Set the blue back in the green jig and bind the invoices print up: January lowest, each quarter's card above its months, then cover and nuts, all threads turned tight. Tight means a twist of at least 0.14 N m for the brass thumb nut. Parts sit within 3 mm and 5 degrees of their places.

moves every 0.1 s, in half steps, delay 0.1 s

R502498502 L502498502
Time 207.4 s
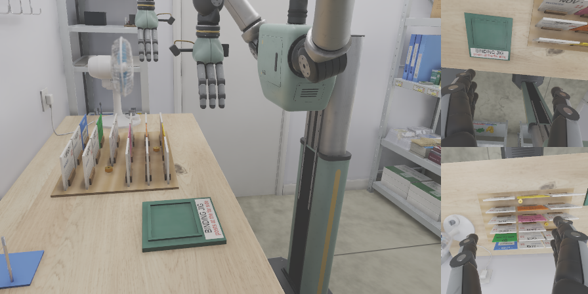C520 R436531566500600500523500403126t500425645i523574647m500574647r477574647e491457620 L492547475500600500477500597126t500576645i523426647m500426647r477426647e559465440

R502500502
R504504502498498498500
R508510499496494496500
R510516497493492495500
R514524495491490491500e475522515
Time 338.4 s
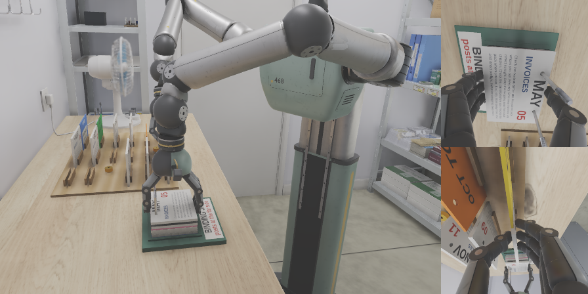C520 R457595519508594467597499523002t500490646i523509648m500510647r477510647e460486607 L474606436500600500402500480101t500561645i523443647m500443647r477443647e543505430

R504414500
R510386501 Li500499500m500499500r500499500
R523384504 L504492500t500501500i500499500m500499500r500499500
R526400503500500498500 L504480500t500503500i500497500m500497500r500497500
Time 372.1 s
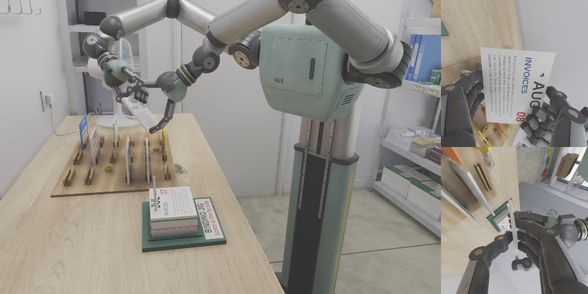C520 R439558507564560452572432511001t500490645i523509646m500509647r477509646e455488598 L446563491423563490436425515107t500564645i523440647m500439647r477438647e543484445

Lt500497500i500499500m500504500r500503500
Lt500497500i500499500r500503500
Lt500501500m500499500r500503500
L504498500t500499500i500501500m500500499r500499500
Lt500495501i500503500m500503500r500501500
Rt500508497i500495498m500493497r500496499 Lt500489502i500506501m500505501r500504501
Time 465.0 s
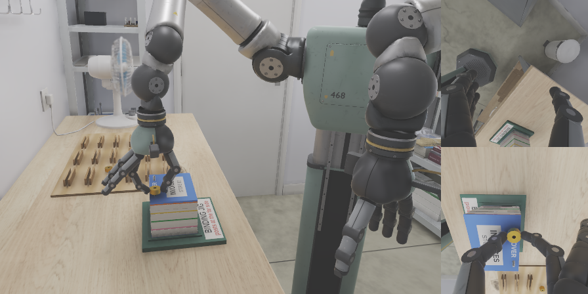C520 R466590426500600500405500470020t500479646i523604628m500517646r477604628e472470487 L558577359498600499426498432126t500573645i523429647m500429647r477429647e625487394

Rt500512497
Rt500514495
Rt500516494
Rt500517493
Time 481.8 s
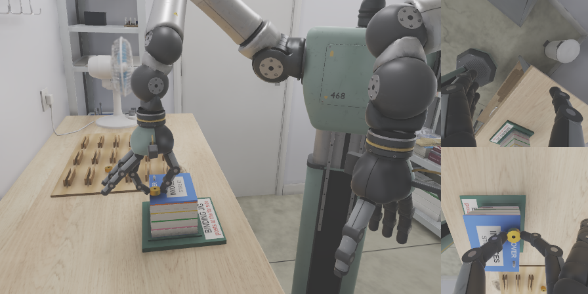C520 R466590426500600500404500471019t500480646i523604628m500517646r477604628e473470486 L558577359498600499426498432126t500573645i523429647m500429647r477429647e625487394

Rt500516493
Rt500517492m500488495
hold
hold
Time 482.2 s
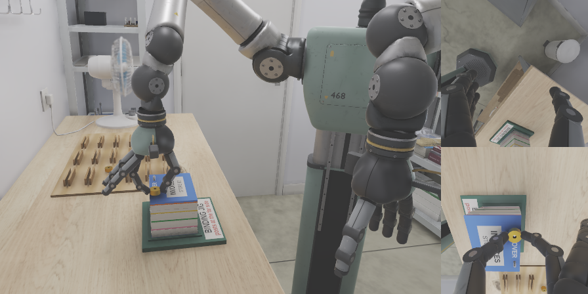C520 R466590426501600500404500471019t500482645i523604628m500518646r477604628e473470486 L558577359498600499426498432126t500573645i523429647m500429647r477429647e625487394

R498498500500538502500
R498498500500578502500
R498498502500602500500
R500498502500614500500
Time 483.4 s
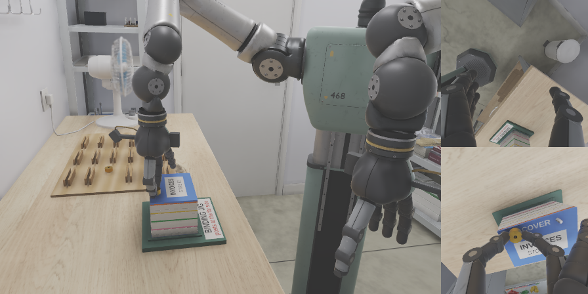C520 R466590426500600500525500597018t500483644i523604628m500519646r477604628e463483493 L558577359498600499426498432126t500573645i523429647m500429647r477429647e625487394

R504496502500616500500
R504498502500616500500
R504496502500616500500
R504496500500614500500
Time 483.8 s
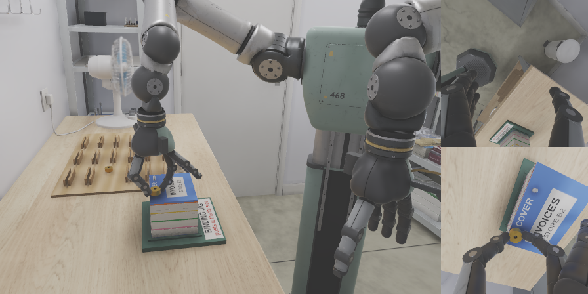C520 R466590426500600500590500544018t500483644i523604628m500519646r477604628e461487494 L558577359498600499426498432126t500573645i523429647m500429647r477429647e625487394

R504498500500616500500
R504498500500616500500
R504496500500616500500
R504496498500618500500e490522499
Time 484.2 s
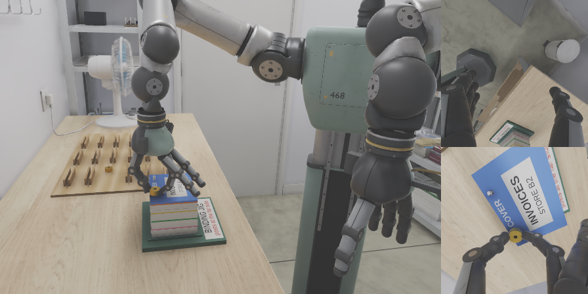C520 R466590426500600500591500459018t500483644i523604628m500519646r477604628e459490495 L558577360498600499426498432126t500573645i523429647m500429647r477429647e625487394

R502496498498614500500
R502496498498616500500
R502496498500616500500
R502496498500616500500e505492489
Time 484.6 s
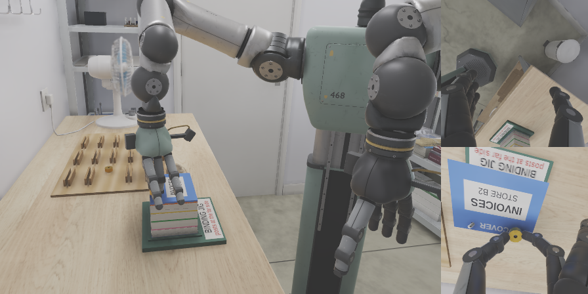C520 R466590427500600500528500404018t500483644i523604628m500519646r477604628e458494496 L558577360498600499426498432126t500573645i523429647m500429647r477429647e625487394

R502496496500616500500
R500496498500616502500
R500496498498608502500
R500496498498592500500
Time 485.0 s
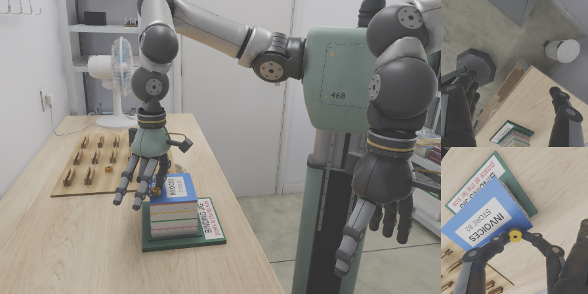C520 R466590426500600501445500416018t500483644i523604628m500519646r477604628e458494496 L558577360498600499426498432126t500573645i523429647m500429647r477429647e625487394

R498498498500554500500
hold
hold
hold
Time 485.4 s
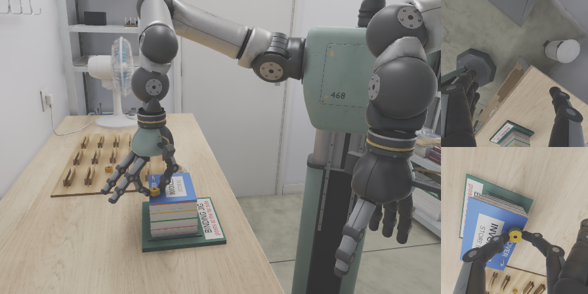C520 R466590426500600501421501439018t500483644i523604628m500519646r477604628e457495495 L558577359498600499426498432126t500573645i523429647m500429647r477429647e625487394

R500496498t500499500m500493498
Rt500499500m500499500
Rm500501500
R502496500498496500500m500502500
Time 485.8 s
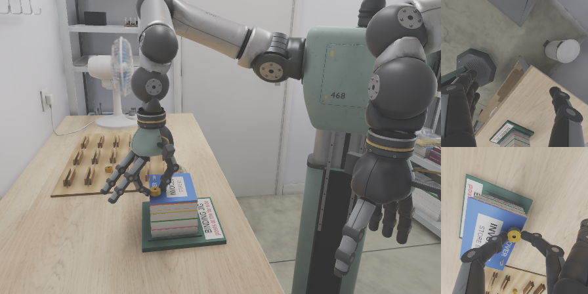C520 R466590426500600500421500439021t500479645i523604628m500518646r477604628e457495495 L558577359498600499426498432126t500573645i523429647m500429647r477429647e625487394

R502496502498482500500t500502499m500503500
R502496502500462500500t500501499
R502498500500430502500t500497499m500506500
R502498500498402502500t500493500i500499501m500505501r500499501
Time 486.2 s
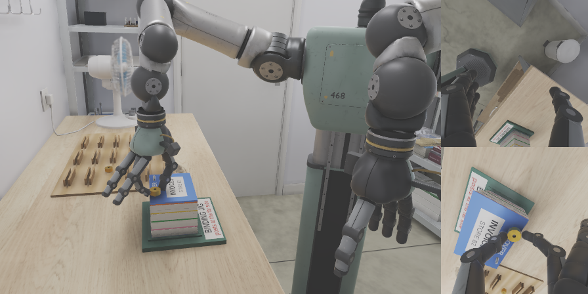C520 R466590426500600500442500418026t500478645i523604628m500521646r477604628e458494495 L558577360498600499426498432126t500573645i523429647m500429647r477429647e625487394

R502498502500390500500t500493500
R502498502500388500500
R502496502500386500500t500498500e505490491
R504496502500386500500
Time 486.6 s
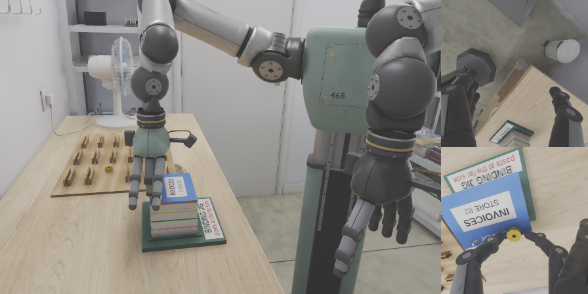C520 R466590426500600500523500403035t500472645i523603629m500525647r477603629e459491495 L558577359498600499426498432126t500573645i523429647m500429647r477429647e625487394

R504498502500386500500
R502498502498388502500
R502498502498388500500
R502498502500386500500
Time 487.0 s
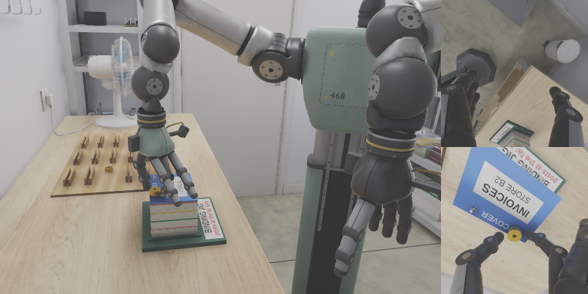C520 R466590426500600500588500453035t500472645i523603629m500525647r477603629e461487494 L558577359498600499426498432126t500573645i523429647m500429647r477429647e625487394

R502498502500386502500
R502496502500386502500
R504496502500398500500
R504498502500412500500
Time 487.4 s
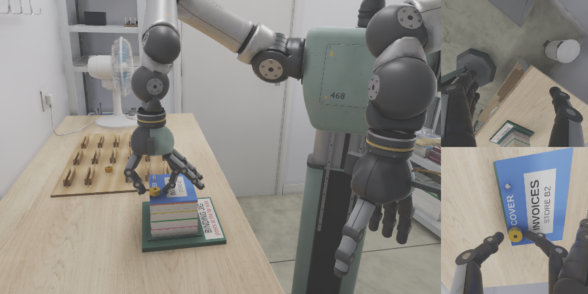C520 R466590426500600500595500533035t500472645i523603629m500525647r477603629e463483493 L558577359498600499426498432126t500573645i523429647m500429647r477429647e625487394

R502498502498446500500
hold
R502498502500498500500
hold
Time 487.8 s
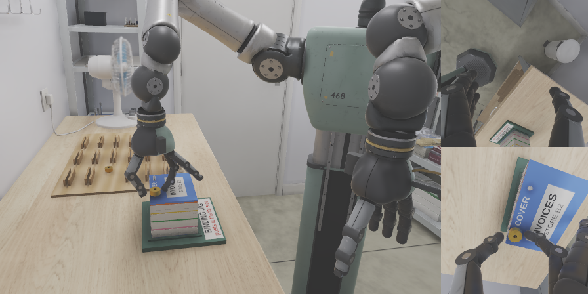C520 R466590426500600500584500554035t500472645i523603629m500525647r477603629e464482492 L558577360498600499426498432126t500573645i523429647m500429647r477429647e625487394

Rt500501500m500498500
R504498504t500505500m500495500
R507500505
Rt500505500m500495500
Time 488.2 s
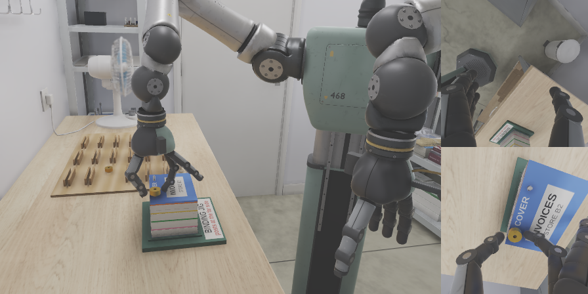C520 R466590426500600500584500554029t500475645i523603629m500522647r477603629e464482493 L558577359498600499426498432126t500573645i523429647m500429647r477429647e625487394

Rt500505500m500495500
Rt500505500m500495500
Rt500505500m500495500
Rt500501500m500499500
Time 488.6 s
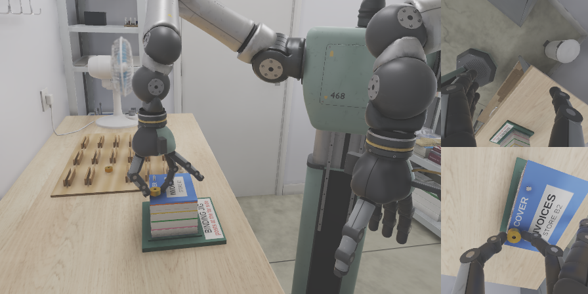C520 R466590426500600500584500554021t500479645i523603629m500517647r477603629e464482493 L558577359498600499426498432126t500573645i523429647m500429647r477429647e625487394

R502498502500506500500t500508497i500497502m500487495r500497502
R502498502500536500500t500516493i500494505m500475488r500494505
R502498502500570500500t500522489i500494505m500466481r500494505
R502498502500594500500t500522490i500494505m500468482r500494505
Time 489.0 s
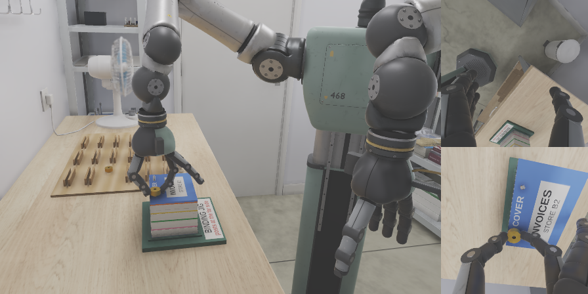C520 R466590426500600500595500530017t500481644i523598633m500516646r477598633e463483493 L558577359498600499426498432126t500573645i523429647m500429647r477429647e625487394

R502496502500606500500i500494505m500467482r500494505
R502496502500610500500i500493505r500493505
R500496502500612500500i500493504r500493504
R500496502500612500500i500493504r500493504
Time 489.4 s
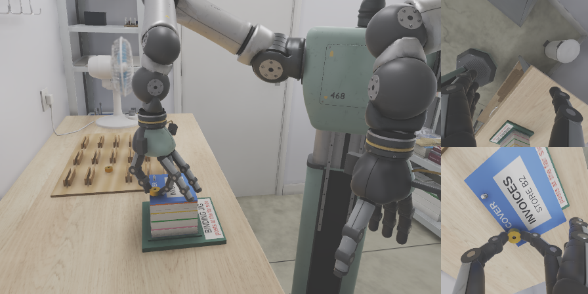C520 R466591426500600500587499451017t500481644i523591638m500516646r477591638e461487495 L558577359498600499426498432126t500573645i523429647m500429647r477429647e625487394

R500496504502608500500i500493504r500493504
R500496504502608500500i500493504r500493504
R500496504500610500500i500493504r500493504e492520499
R500496504500610502500i500493503r500493503
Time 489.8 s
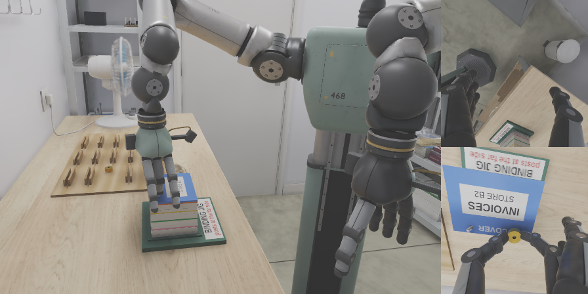C520 R466591426500600500524500403017t500482644i523583643m500516646r477583643e459491495 L558577359498600499426498432126t500573645i523429647m500429647r477429647e625487394

R500496504500608500500
R502496504500602500500
R503496506502588500500
R502496504502552500500
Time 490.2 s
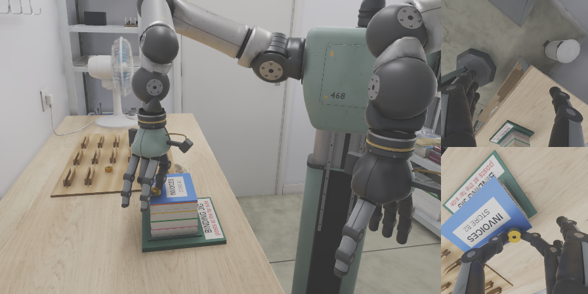C520 R466590426500600500452500412018t500481644i523578645m500517646r477578645e458494496 L558577359498600499426498432126t500573645i523429647m500429647r477429647e625487394

R504498504
R506496501500504500500
hold
hold
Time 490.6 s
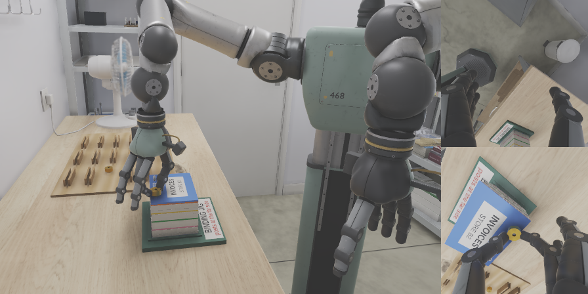C520 R465591427500600500444500417016t500482644i523578645m500515646r477578645e458494496 L558577359498600499426498432126t500573645i523429647m500429647r477429647e625487394

Rt500515494m500474488
R506494501t500505498m500491497
Rt500499500m500500501
R506494501m500501500
R506482501
R502468504500496500500t500499500m500500499
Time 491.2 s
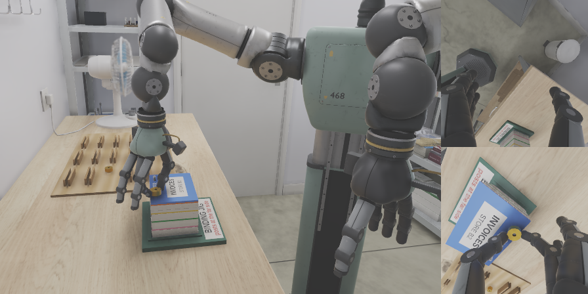C520 R466590427500600500444500417021t500480644i523578645m500519647r477578645e458493496 L558577359498600499426498432126t500573645i523429647m500429647r477429647e625487394

R494456517498486500500t500497500i500502499m500501499r500502499e512470519
R482454536498476498500t500493500i500509496m500507499r500509496e515466543
R468466556496464498500t500493500i500513493m500508500r500513493e505494564
R461488568496454498500i500517490r500517490e494530573
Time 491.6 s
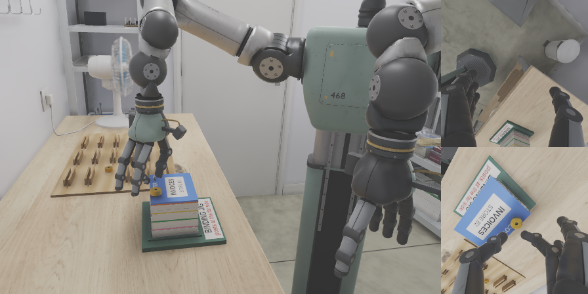C520 R463581431501600498455499411027t500477644i523583643m500521646r477583643e459490506 L558577359498600499426498432126t500573645i523429647m500429647r477429647e625487394

R456498575496448498500t500497501i500515490r500515490e500524572
R456500575498446498500i500512491r500512491e517488563
R458496575498446500500m500501500e528464555
R454496583496444500500i500504497r500504497e534462555
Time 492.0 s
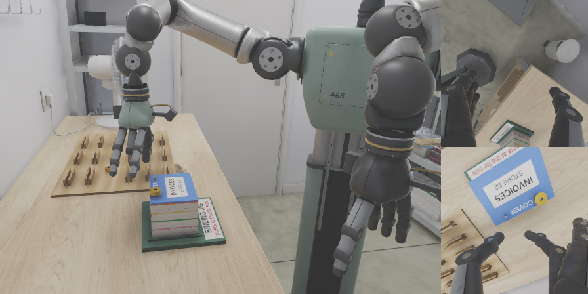C520 R452581447504600496493496400035t500472645i523599632m500526646r477599632e462490522 L557577360498600499426498432126t500573645i523429647m500429647r477429647e625487394

R446498596496434500500i500502498r500502498
R439498605496428500500
R433498610496424498500
R435500607496424498500i500503497r500503497
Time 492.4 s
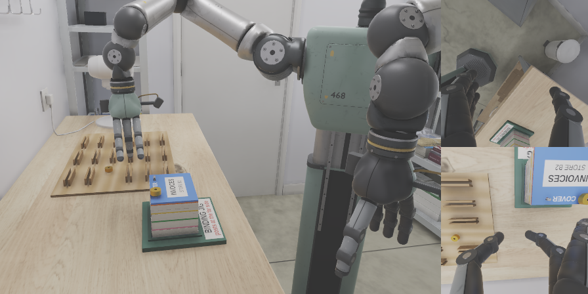C520 R440581467507600494541492409036t500472645i523600632m500526646r477600632e470482533 L558577360498600499426498432126t500573645i523429647m500429647r477429647e625487394

R435502607496422500500i500504496r500504496
R437512605496424502500i500504496r500504496
R437534607496424502500i500504496r500504496
R442558601498428502500i500504496r500504496
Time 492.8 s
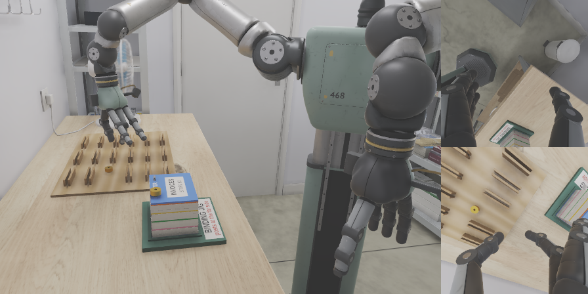C520 R425583490511599496583489446036t500472645i523599633m500526646r477599633e473478533 L558577359498600499426498432126t500573645i523429647m500429647r477429647e625487394

R446582594498432502500i500504496r500504496
R457584573498448502500
R478566542498470504500
R494540519500486504500i500504496
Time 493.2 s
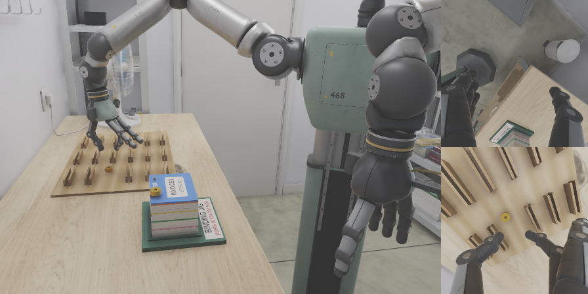C520 R413600507512599498598488487036t500472645i523598633m500526646r477598633e467485530 L558577360498600499426498432126t500573645i523429647m500429647r477429647e625487394

R502516504r500504496
L506498501
Ri500504496
hold
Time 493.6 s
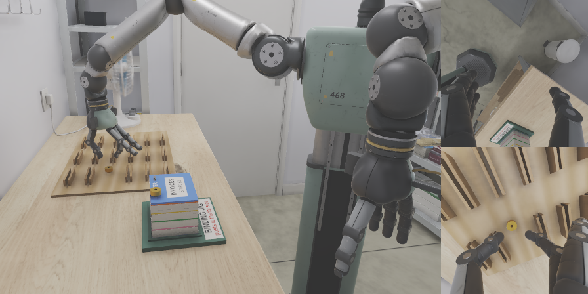C520 R413603508510599499599490490036t500472645i523598633m500526646r477598633e466486530 L558577359498600499426498432126t500573645i523429647m500429647r477429647e625487394

Rr500504496
R502498502
Ri500504496
R502500502
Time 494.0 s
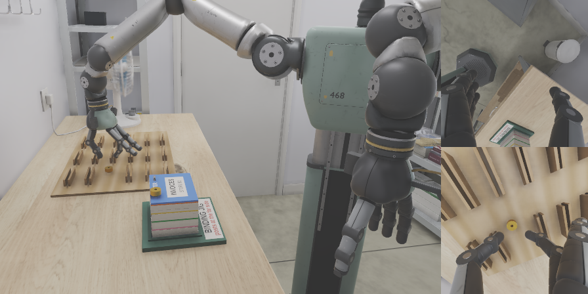C520 R413604508510599499599490490036t500472645i523598633m500526646r477598633e466486530 L558577360498600499426498432126t500573645i523429647m500429647r477429647e625487394

R502508502r500504496
R502524502i500507494
R500536502
R500542502i500504496
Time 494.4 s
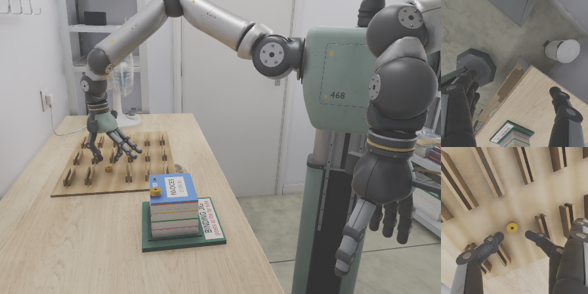C520 R412609508510599499599490490036t500472645i523601630m500526646r477598633e464489529 L558577360498600499426498432126t500573645i523429647m500429647r477429647e625487394

R502536502r500504496
R504522502
R504510502i500504497
Ri500504496
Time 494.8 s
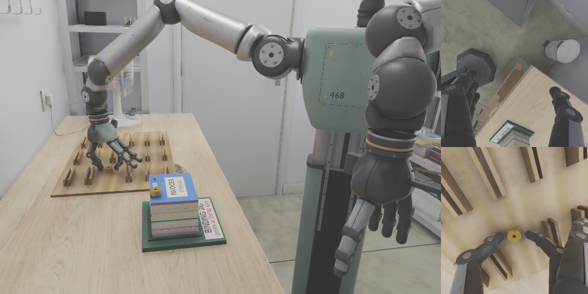C520 R412615508510599499599490490036t500472645i523599632m500526646r477597634e463493529 L558577360498600499426498432126t500573645i523429647m500429647r477429647e625487394

Rr500504496
Rt500499500i500501499
hold
Ri500501499m500494502r500505496
Rt500509500m500489498
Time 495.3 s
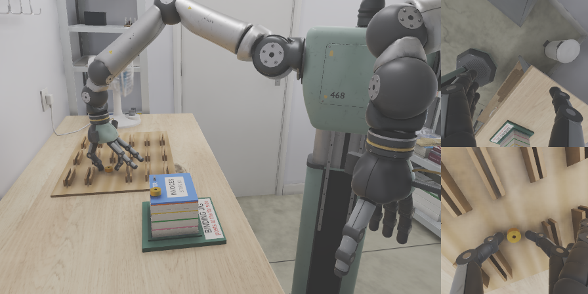C520 R412615509510599499599490490036t500473645i523603629m500526646r477597634e463493529 L558577360498600499426498432126t500573645i523429647m500429647r477429647e625487394

Rt500513500m500488497
Rm500487496r500504496
Rt500509499m500489497r500504496
Rm500489497r500504496
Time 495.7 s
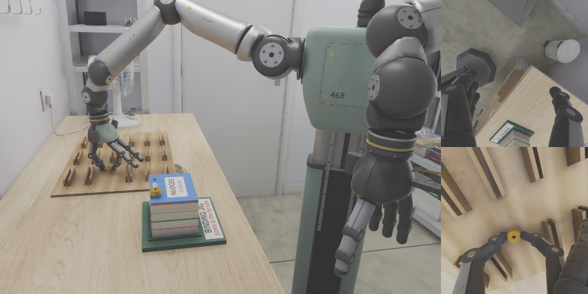C520 R412615508510599499599490490019t500480646i523603628m500517645r477601630e463493529 L558577360498600499426498432126t500573645i523429647m500429647r477429647e625487394

Rm500489496
Rr500504496
hold
hold
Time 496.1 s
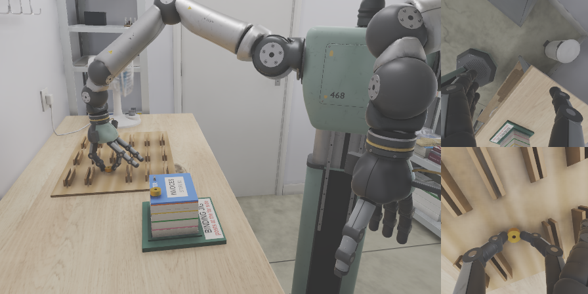C520 R412614508510599499599490490019t500480646i523604628m500516646r477603629e463493529 L558577360498600499426498432126t500573645i523429647m500429647r477429647e625487394

R502478502
R502454502
R502418500500498500500
R508392497500494500500
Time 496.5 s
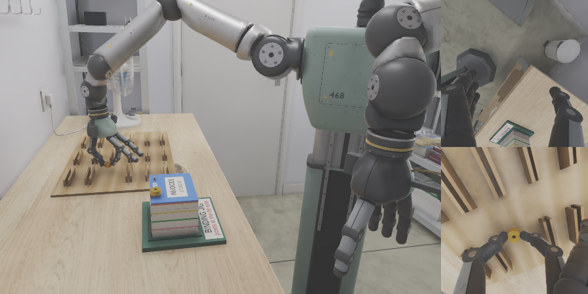C520 R412605509510599499599490491019t500480646i523604628m500516645r477603629e466487530 L558577360498600499426498432126t500573645i523429647m500429647r477429647e625487394

R518382484500480500500
R531386467500460498500
R547414447500434498500
R559448433500418500500
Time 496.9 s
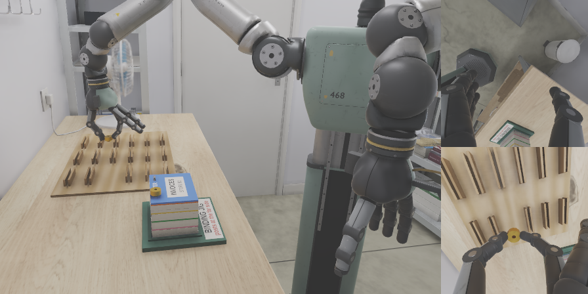C520 R419583502510599502597490521019t500480646i523604628m500516645r477603628e475471525 L558577360498600499426498432126t500573645i523429647m500429647r477429647e625487394

R565476427500410500500
R568492424500406498500e510482479
R567500429500408498500e491512509
R567498427498406498500e483522514
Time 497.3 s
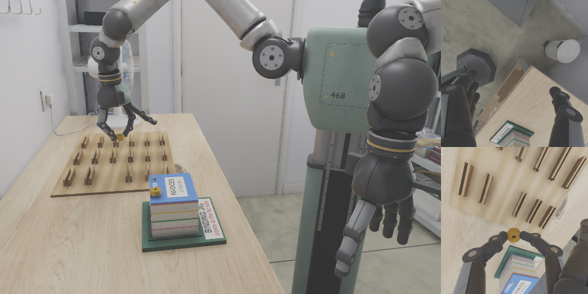C520 R433580486506599509561490578019t500480646i523604628m500516645r477603628e478466522 L558577359498600499426498432126t500573645i523429647m500429647r477429647e625487394

R567498429498408498500e485514495
R567498427500408500500e486510485
R569496426500408500500e489502471
R569498426500408498500e487504469
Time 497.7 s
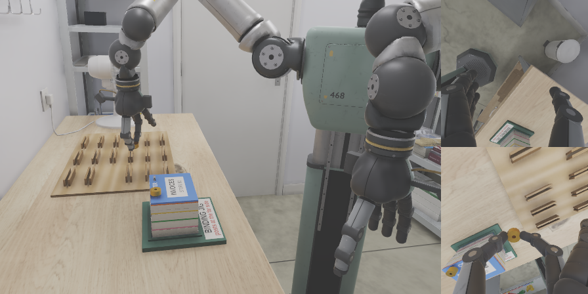C520 R447580470499599511495489599019t500480646i523604628m500516645r477604628e476467520 L558577360498600499426498432126t500573645i523429647m500429647r477429647e625487394

R567498429498408500500e485508467
R567500431498408500500e488502459
R562502437498416498500e495494450
R553508446500430498500e489506457
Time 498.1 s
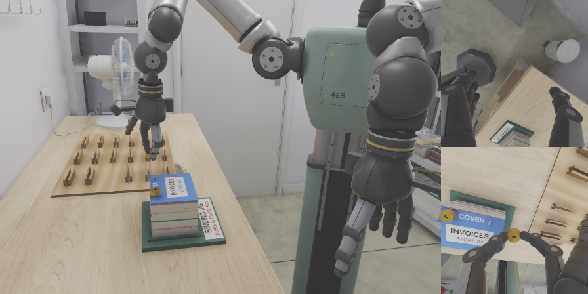C520 R460580455493599508434490575019t500480646i523604628m500516645r477604628e475467511 L558577360498600499426498432126t500573645i523429647m500429647r477429647e625487394

R536508464498454500500e483518476
R520504482498478500500e483520490
R506500495498492500500e489512495
hold
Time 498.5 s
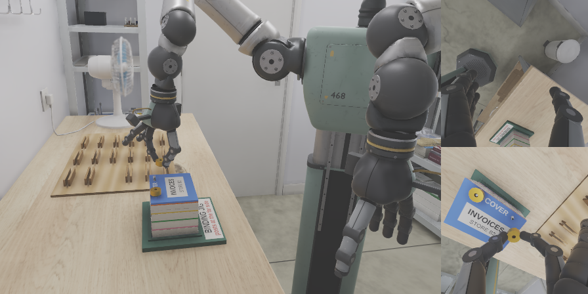C520 R465582449491599506419490557019t500480646i523604628m500516645r477604628e472470509 L558577359498600499426498432126t500573645i523429647m500429647r477429647e625487394

hold
R504496502
hold
R500500500500500498500
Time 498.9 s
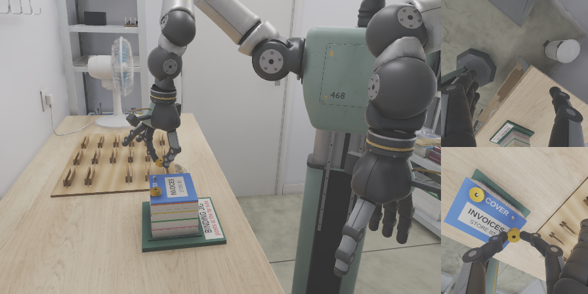C520 R465582449491599506419490558019t500480646i523604628m500516645r477604628e472470509 L558577359498600499426498432126t500573645i523429647m500429647r477429647e625487394

R496504496498500496500
R491510493495500494500
R487514489495500494500
R489514489495500494500
